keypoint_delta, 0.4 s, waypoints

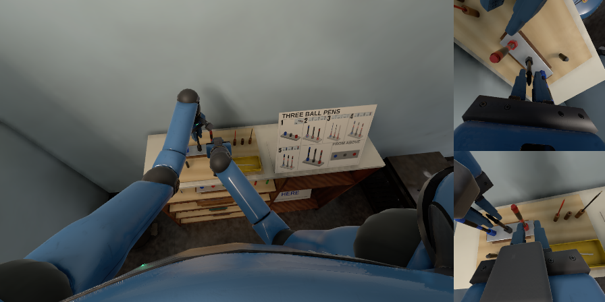R -41 710 483, -10 61 79, 99 0 12, 22. L -137 720 522, 0 100 0, -73 0 -69, 17. Base. Camera 859, 0 85 52, 100 0 0

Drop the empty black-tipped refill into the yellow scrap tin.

R500500500 L500500500512500512488500489 B500500500
